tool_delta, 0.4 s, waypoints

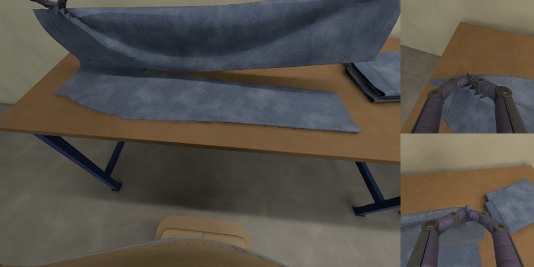R 459 114 500, 21 68 70, 96 0 -28, 0, tips 0 -9 143, 0 7 143. L -429 173 597, -16 74 65, 97 0 25, 0, tips 0 10 145, 0 -5 144. Base. Head 6 54. Camera 1211, 0 82 58, 100 0 0

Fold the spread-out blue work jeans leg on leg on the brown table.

R476505494500500499500t500526484i500464474 L481493498501500500500t500469480i500538471 B499500500
